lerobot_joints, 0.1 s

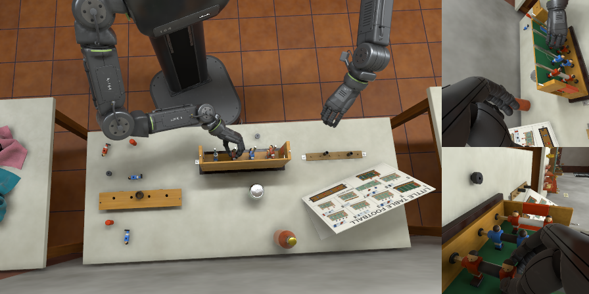R joints 46 22 -105 92 -25 -52 35, 460 15 758, 73 -22 -65, 29 96 0, 12, tips 12 26 105, 17 51 105, 3 51 106, -10 46 102, -23 47 92. L joints 103 77 -118 105 113 -38 -69, 502 320 989, 33 9 -94, -26 97 0, 50, tips 12 -8 104, 17 -71 105, 4 -71 105, -10 -71 102, -23 -73 92. Torso joints 773. Base. Camera 658 -115 1946, -20 8 -98, 39 92 0
{"right_j1.pos": 45.6, "right_j2.pos": 21.9, "right_j3.pos": -104.7, "right_j4.pos": 92.4, "right_j5.pos": -25.2, "right_j6.pos": -51.9, "right_j7.pos": 35.1, "right_grip.pos": 15, "right_thumb_x.pos": 12.2, "right_thumb_y.pos": 26.3, "right_thumb_z.pos": 104.8, "right_index_x.pos": 17.3, "right_index_y.pos": 51.2, "right_index_z.pos": 104.6, "right_middle_x.pos": 3.2, "right_middle_y.pos": 50.5, "right_middle_z.pos": 105.6, "right_ring_x.pos": -10.4, "right_ring_y.pos": 45.5, "right_ring_z.pos": 102.3, "right_little_x.pos": -23.2, "right_little_y.pos": 46.9, "right_little_z.pos": 91.7, "left_j1.pos": 102.7, "left_j2.pos": 76.6, "left_j3.pos": -117.8, "left_j4.pos": 104.7, "left_j5.pos": 113.5, "left_j6.pos": -38.1, "left_j7.pos": -68.8, "left_grip.pos": 63, "left_thumb_x.pos": 12.4, "left_thumb_y.pos": -7.7, "left_thumb_z.pos": 104.4, "left_index_x.pos": 17.3, "left_index_y.pos": -70.9, "left_index_z.pos": 105.3, "left_middle_x.pos": 3.8, "left_middle_y.pos": -70.8, "left_middle_z.pos": 105.4, "left_ring_x.pos": -10.5, "left_ring_y.pos": -70.9, "left_ring_z.pos": 101.8, "left_little_x.pos": -23.1, "left_little_y.pos": -73.0, "left_little_z.pos": 92.1, "t1.pos": 772.9, "forward.pos": 0.0, "left.pos": 0.0, "turn_left.pos": 0.0}

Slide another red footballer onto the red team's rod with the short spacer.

{"right_j1.pos": 45.7, "right_j2.pos": 22.0, "right_j3.pos": -104.6, "right_j4.pos": 92.5, "right_j5.pos": -24.8, "right_j6.pos": -51.7, "right_j7.pos": 35.0, "right_grip.pos": 18, "right_thumb_x.pos": 13.2, "right_thumb_y.pos": 24.3, "right_thumb_z.pos": 104.8, "right_index_x.pos": 17.3, "right_index_y.pos": 52.7, "right_index_z.pos": 104.4, "right_middle_x.pos": 3.2, "right_middle_y.pos": 52.5, "right_middle_z.pos": 105.6, "right_ring_x.pos": -10.4, "right_ring_y.pos": 48.5, "right_ring_z.pos": 102.3, "right_little_x.pos": -23.2, "right_little_y.pos": 49.9, "right_little_z.pos": 91.7, "left_j1.pos": 102.7, "left_j2.pos": 76.7, "left_j3.pos": -117.8, "left_j4.pos": 104.7, "left_j5.pos": 113.5, "left_j6.pos": -38.2, "left_j7.pos": -68.8, "left_grip.pos": 63, "left_thumb_x.pos": 12.6, "left_thumb_y.pos": -7.2, "left_thumb_z.pos": 104.4, "left_index_x.pos": 17.2, "left_index_y.pos": -71.0, "left_index_z.pos": 105.4, "left_middle_x.pos": 3.9, "left_middle_y.pos": -71.2, "left_middle_z.pos": 105.4, "left_ring_x.pos": -10.3, "left_ring_y.pos": -70.9, "left_ring_z.pos": 102.0, "left_little_x.pos": -22.9, "left_little_y.pos": -72.4, "left_little_z.pos": 92.2, "t1.pos": 772.9, "forward.pos": 0.0, "left.pos": 0.0, "turn_left.pos": 0.0}
